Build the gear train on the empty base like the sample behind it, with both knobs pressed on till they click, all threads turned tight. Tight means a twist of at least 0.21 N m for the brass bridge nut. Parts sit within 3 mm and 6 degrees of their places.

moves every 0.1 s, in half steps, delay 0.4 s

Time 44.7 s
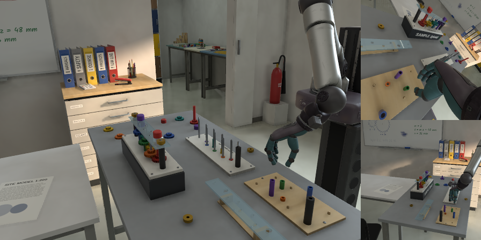C520 R577611446500600499415500553025t515527624i521567625m504567625r487568622l473570609e609496493

hold
hold
R500500503
hold
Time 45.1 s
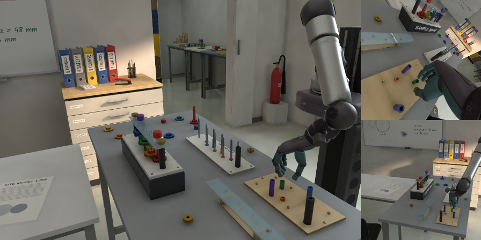C520 R579616443500600500419500559025t515527624i521567625m504567625r487568622l473570609e608500489

R500500506
R498500507
hold
hold
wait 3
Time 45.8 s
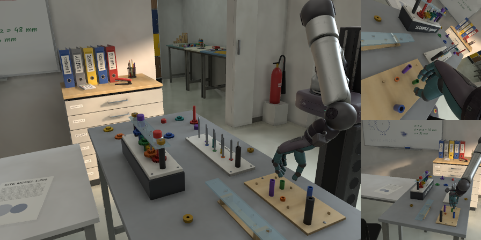C520 R579617443500600500419500559025t515527624i521567625m504567625r487568622l473570609e608500489

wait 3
R501496502
hold
hold
R503498503
hold
hold
R494514508
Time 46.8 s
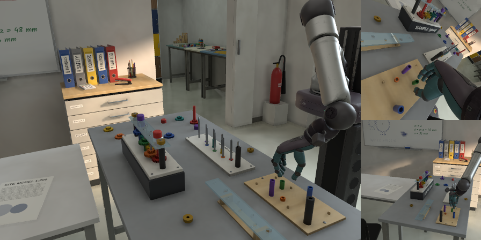C520 R579616443500600500419500559025t515527624i521567625m504567625r487568622l473570609e608500489

R486530514
R484542516
R489544512t500505500i500495500m500494500r500494500l500494500
R495532507500500500500t500502500i500498500m501500500
Rt501506499i500498499m501499499
Rt500504500i500496500m500495500r500494500l500495500
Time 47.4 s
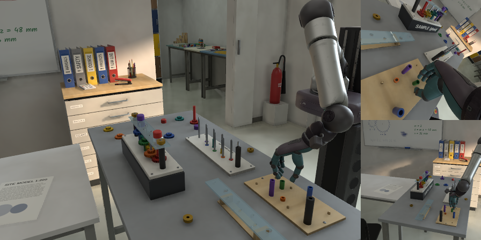C520 R577621445500600500419500559025t515527624i521567625m504567625r487568622l473570609e606502488

Rt500503500i500497500m500495500l500495500
Rt500502501i500495501
Rt500503500i500496500m500495500
Rt500503500i500496500m500496500
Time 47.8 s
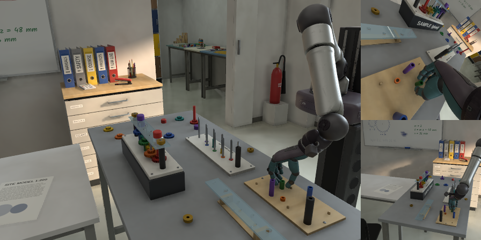C520 R576625445500600500419500559017t515532624i521564625m504564625r487561622l472563609e605505487

Ri500498500m500499500
Rt500507498i500497499m500500499r500496500l500497500
Rt501509498i500497499m500499499
hold
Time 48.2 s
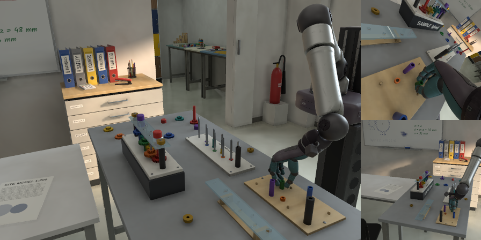C520 R576625445500600500419500559010t515534624i521559625m504558626r487558622l472559609e605505487

Rt501504499m500497499r500498500l500498500
Ri500496499l500498500
hold
hold
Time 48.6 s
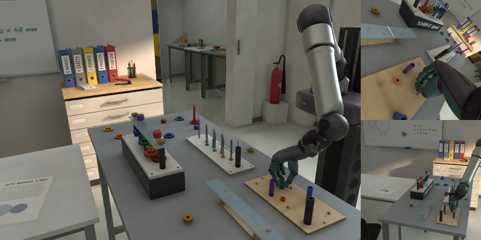C520 R576625445500600500419500559007t515537624i521559625m504559625r487554622l472557609e605505487

R503476503
R503456503
R500458503
R500476503
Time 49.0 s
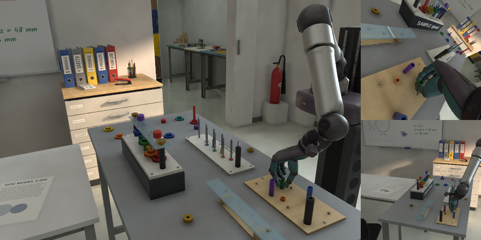C520 R576625445500600500419500559007t515536624i522558625m504558625r487553622l472555609e605505487

Re506498498
hold
hold
hold
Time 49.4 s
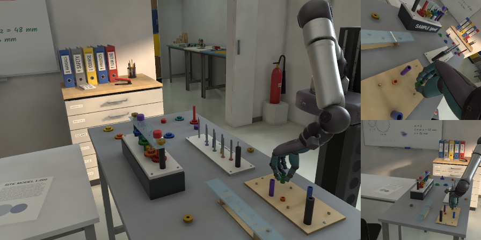C520 R577619446500600500419500558007t515536624i522558625m504558625r487553622l472555609e606501490

hold
B499500500
B498500500
hold
hold
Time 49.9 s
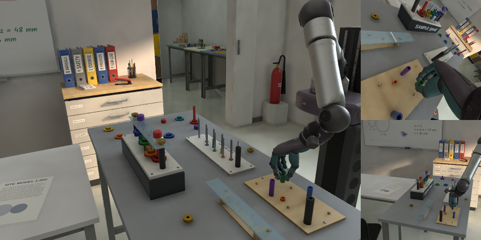C520 R577619445500600500419500559007t515536624i522558625m504558625r487553622l472555609e607501489

hold
R490486519500490500500
R478472539500480500500
R462454563500470500500
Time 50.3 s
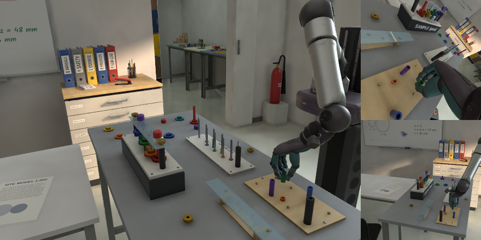C520 R577619446500600500419500559007t515536624i522558625m504558625r487553622l472555609e608501490

R454444575500462500500
R449440582500458500500
R449442585500456500500t501506498
R449446585500456500500t501507498i499496498
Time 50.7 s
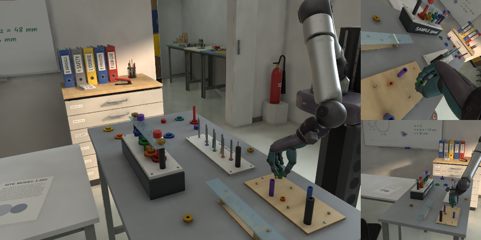C520 R573615451500600500413500550007t515536624i522558625m504558625r487553622l472555609e607496495

R447450586500456500500i499495498
R447454586500456500500
R447458586500456500500
R449464585500456500500
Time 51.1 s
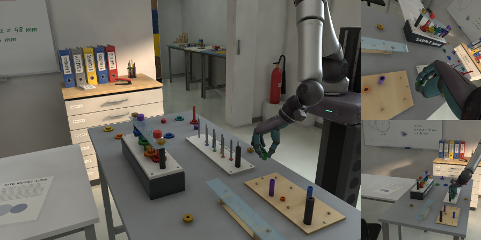C520 R564605465500600500403500525007t515536624i521558625m504558625r487553622l472555609e610484512

R449468585498456501500
R449474585498456501500
R449478585500456500500
R454484575499460498500
